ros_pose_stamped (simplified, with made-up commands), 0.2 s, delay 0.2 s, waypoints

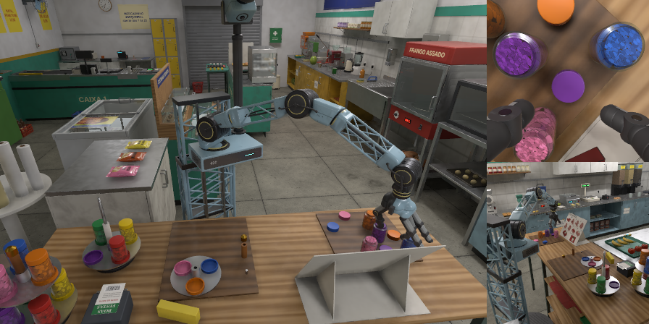R 848 432 134, -3 10 -99, 98 22 -1, 66, tips 0 -46 176, 30 123 158, 0 43 178, -30 123 159. Base. Camera 1375 -521 899, -79 42 -45, 47 88 0
pose: {position: {x: 0.8481, y: 0.4317, z: 0.1344}, orientation: {x: -0.625, y: -0.779, z: -0.030, w: 0.042}}
gripper: {position: 0.0662}
thumb: {thumb_x: 0.0000, thumb_y: -0.0461, thumb_z: 0.1758}
index: {index_x: 0.0303, index_y: 0.1234, index_z: 0.1583}
middle: {middle_x: 0.0000, middle_y: 0.0434, middle_z: 0.1776}
ring: {ring_x: -0.0303, ring_y: 0.1229, ring_z: 0.1587}
base: {forward: 0.0000, left: 0.0000, turn_left: 0.000}

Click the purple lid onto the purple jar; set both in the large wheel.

pose: {position: {x: 0.8484, y: 0.4315, z: 0.0896}, orientation: {x: -0.631, y: -0.774, z: -0.031, w: 0.039}}
gripper: {position: 0.0667}
thumb: {thumb_x: 0.0000, thumb_y: -0.0460, thumb_z: 0.1759}
index: {index_x: 0.0303, index_y: 0.1251, index_z: 0.1570}
middle: {middle_x: 0.0000, middle_y: 0.0433, middle_z: 0.1777}
ring: {ring_x: -0.0303, ring_y: 0.1258, ring_z: 0.1566}
base: {forward: 0.0001, left: 0.0000, turn_left: 0.001}
